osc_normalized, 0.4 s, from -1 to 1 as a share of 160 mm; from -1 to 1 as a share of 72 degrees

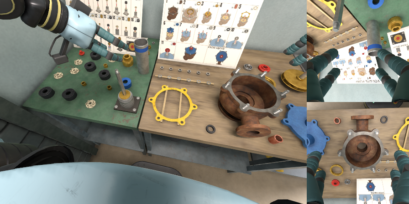R 402 -299 1121, 0 0 -100, 0 100 0, 112, tips 19 -66 131, 19 66 131, -19 66 131, -19 -66 131. L 415 198 1071, 55 -37 -75, 55 84 -1, 61, tips 19 38 131, 19 -39 131, -19 -39 131, -19 39 131. Base. Camera 120 15 1290, 52 11 -85, 21 -98 0

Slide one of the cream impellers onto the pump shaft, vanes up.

[0.000, 0.000, 0.000, 0.000, 0.000, 0.000, -1.00, 0.000, 0.000, 0.000, 0.000, 0.000, 0.000, 0.000, 0.000, 0.000, 0.000, 0.000, 0.000, -0.219, 0.419, -0.336, -0.005, -0.001, -0.156, 0.26, 0.000, 0.013, 0.004, 0.000, -0.042, -0.001, 0.000, -0.042, -0.001, 0.000, 0.033, 0.004, 0.000, 0.000, 0.000]
